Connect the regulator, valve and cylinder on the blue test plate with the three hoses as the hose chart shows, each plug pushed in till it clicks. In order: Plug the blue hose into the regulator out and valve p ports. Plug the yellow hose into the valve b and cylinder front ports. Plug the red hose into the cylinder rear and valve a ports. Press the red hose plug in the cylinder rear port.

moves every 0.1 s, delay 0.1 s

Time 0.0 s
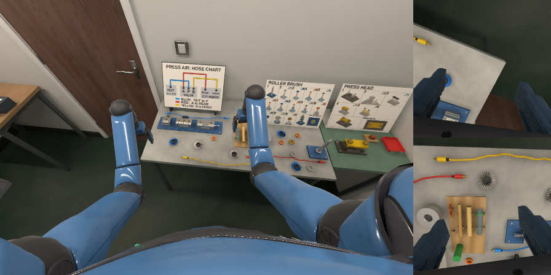C556 R547670376500600500400500490094e549637300 L418673359500600500400500490094e434639284

hold
B501501500
B504502498
L500500500 B507504496
B511507495
B514509494
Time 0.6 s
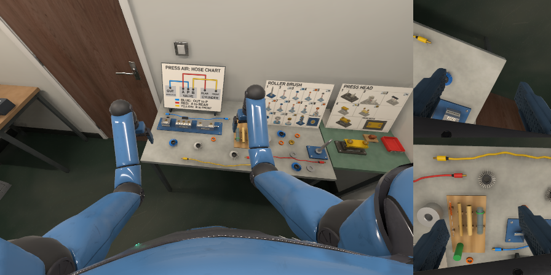C556 R546670377500600500400500490094e549637301 L418672359500600500400500490094e434639284

B518510492
B521512491
B524514490
B526516489
B528517487
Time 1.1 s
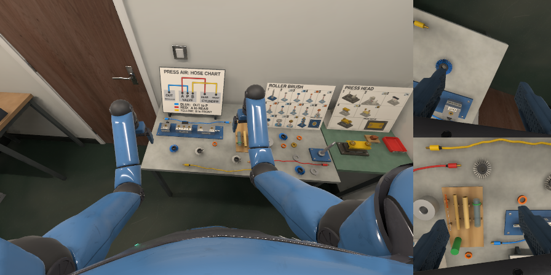C556 R546670376500600500400500490094e549637299 L418673359500600500400500490094e434639283

B529518486
B531518486
B532519486
B533520485
B533520485
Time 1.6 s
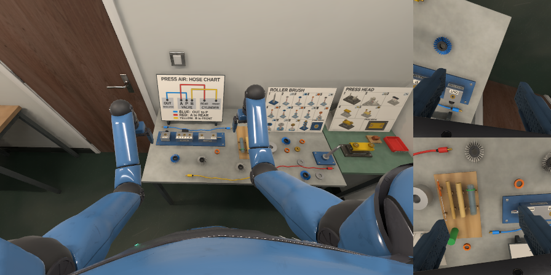C556 R546670376500600500400500490094e550637299 L418673359500600500400500490094e435639282

B533519485
B533519486
B532519486
B530518486
B528517487
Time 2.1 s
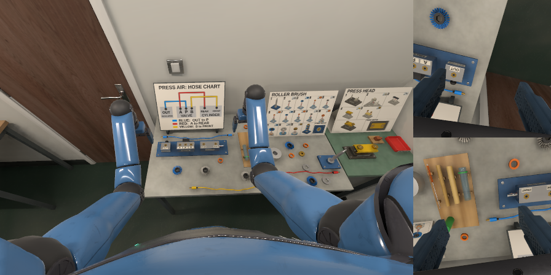C556 R547670376500600500400500490094e550637299 L418673359500600500400500490094e435639282

B526516489
B524514490
B521512490
R501499499 B518511492
B515509493
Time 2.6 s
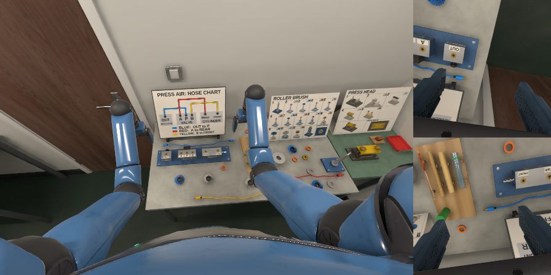C556 R547670376500600500400500490094e550637299 L419673358500600500400500490094e435639283

B512507495
B508505496
B504503498
hold
hold
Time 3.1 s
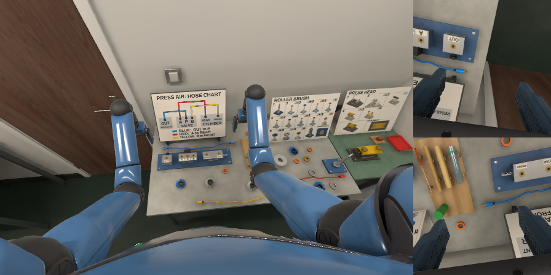C556 R547670376500600500400500490094e549637300 L419673358500600500400500490094e434639284

hold
hold
hold
hold
R499500502500504500460 L502500503501496500460
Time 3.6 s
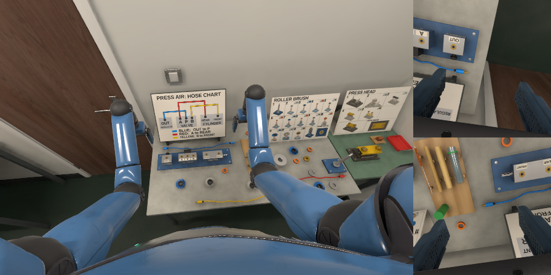C556 R547670376500600500400500490094e549637300 L418673359500600500400500490094e434639284

R498500504501509499460 L505499506501491500460
R498500505502513499460 L507499508502487501460
R498500505502517499460 L508500509502483501500
R497501505502519498460 L508500510502481501460
R497501506502519498466 L507500511503481501460
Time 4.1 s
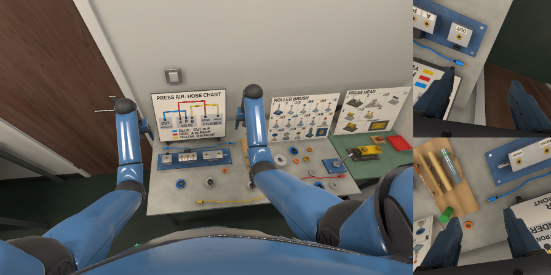C556 R545670379502600502401502513054e548636301 L422673363499600503406499467066e435639286

R497501507502519499500 L507500511503481501465
R496501507502519499500 L507500511503481501500
R496502507502518499500 L508501511503482501500
R497503507502518498500 L507502511503482501500
R498504507501519498500 L507501511503481501500
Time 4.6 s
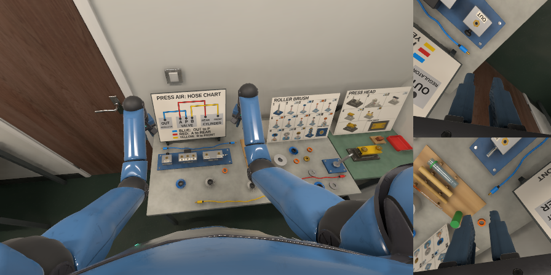C556 R544671383506600504412503548023e546635303 L426673369495600507423500436024e437637288

R498503507502519499500 L507501511503481501500
R497504507502519499500 L507503511502481501500
R497506507502518499500 L506504511502481501500
R498506507502518498500 L506504511503481501500
R498506507502519498500 L505505510503482500500
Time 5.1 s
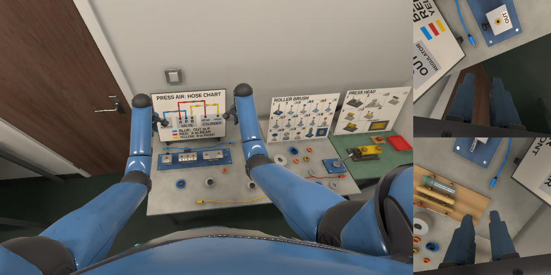C556 R542674387510599504435504576023e545632306 L429675375490599508452502412024e440635292

R498507507502519499500 L504506509503482501500
R498509506502518499500 L504507509503481501500
R499510506502518498500 L504508508503481501500
R499510505502519498500 L503509507503481501500
R499511504502519499500 L503511507503482501500
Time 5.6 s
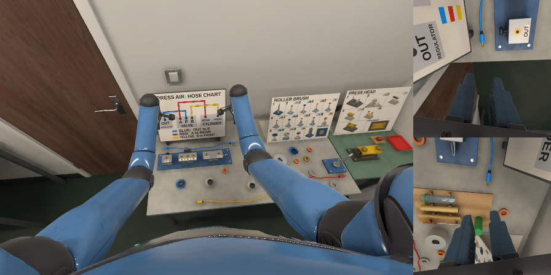C556 R541679390515599503467502594023e543629309 L432679380485598509486507401024e442632295

R499513505502517499500 L502512506503483501500
R499514503502512499500 L501512504502488500500
R500513501501507499500 L500512502501493500500
R500508500 L500508500
hold
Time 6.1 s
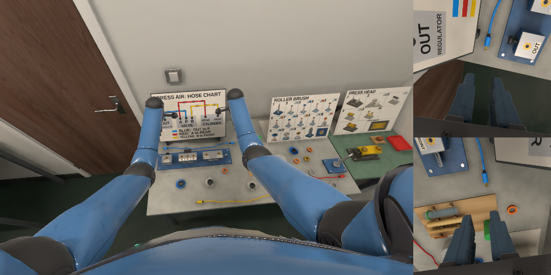C556 R541687392518598501490501600023e542627312 L432686383482598508510510401024e443630298

hold
hold
hold
hold
R500501500 L500501500
R500506500e500506500 L500506500e500506500
